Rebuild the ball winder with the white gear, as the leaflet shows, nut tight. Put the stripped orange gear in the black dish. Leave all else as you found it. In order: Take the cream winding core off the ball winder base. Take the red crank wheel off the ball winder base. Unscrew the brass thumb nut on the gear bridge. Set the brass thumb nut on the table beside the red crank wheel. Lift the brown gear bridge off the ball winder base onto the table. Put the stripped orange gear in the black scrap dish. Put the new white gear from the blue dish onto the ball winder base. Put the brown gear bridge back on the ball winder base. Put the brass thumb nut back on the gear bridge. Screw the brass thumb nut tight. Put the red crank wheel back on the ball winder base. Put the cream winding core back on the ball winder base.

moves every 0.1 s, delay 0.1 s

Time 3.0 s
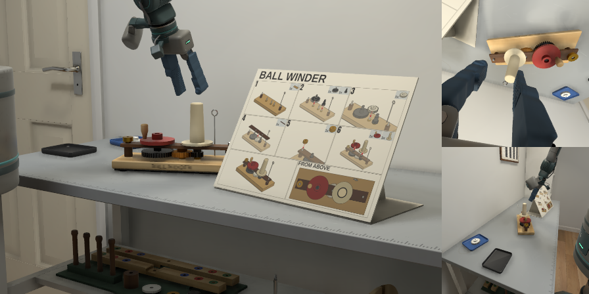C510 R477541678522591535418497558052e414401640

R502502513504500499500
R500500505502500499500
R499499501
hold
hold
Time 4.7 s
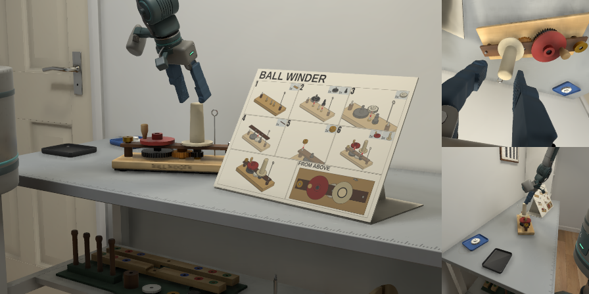C510 R477548683521590537418496557052e418406643

R504522508
R503516506
R502510504
R501507503
R501505502
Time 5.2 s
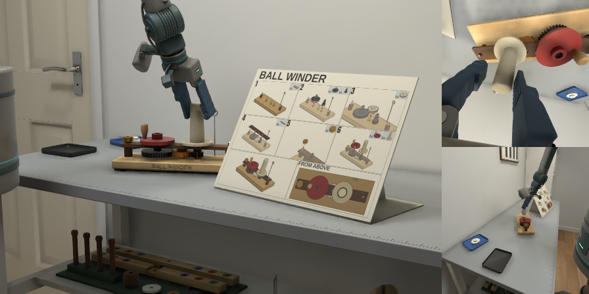C510 R480556686521590537418496557052e424413647

R501504501500500500497
R501501500
R500500499
hold
hold
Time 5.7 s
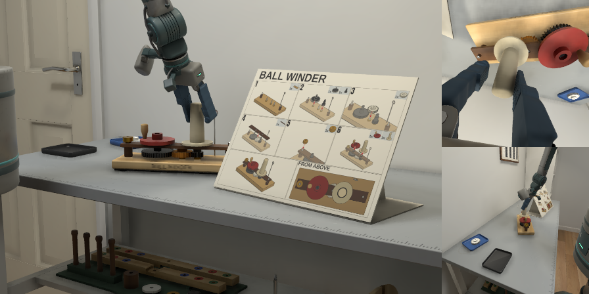C510 R481558686521590537418496557049e425415647

hold
R499498500500500500473
hold
hold
R498499499
R498496499
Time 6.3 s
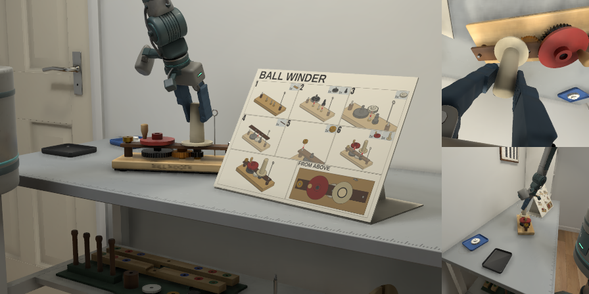C510 R481558686521591537418496557033e425415647

R498489499
R498484500
R498482500
R498486500
hold
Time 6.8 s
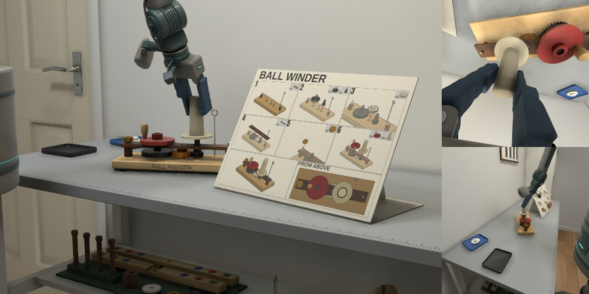C510 R481552686521590537418496557033e422410646

hold
hold
hold
R491496509500499499500
R483494520500498499500
